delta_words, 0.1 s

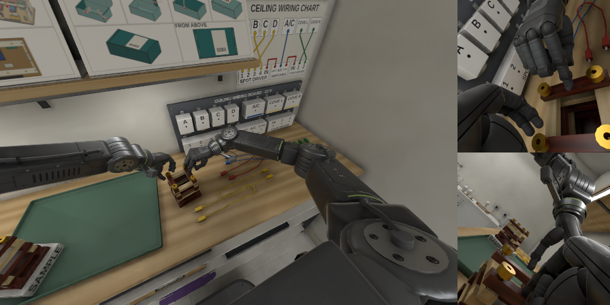R -146 452 366, -53 80 -29, -70 -60 -39, 0, tips 17 37 67, 14 42 105, 5 37 62, -9 33 56, -18 32 50. L -225 443 350, 0 100 -2, -37 -2 -93, 29, tips 13 -18 104, 20 -60 105, 5 -60 105, -8 -34 56, -18 -33 50. Base. Head -25 44. Camera 567, 0 69 72, 100 0 0

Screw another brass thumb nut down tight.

R right 1 down 15 away 1 tipright 1t500500500i506472484m500499500r500500500l500500500 L down 2 away 2 ccw 4 open 1t500500500i501499500m499500500r500500499l501500499 B500500500
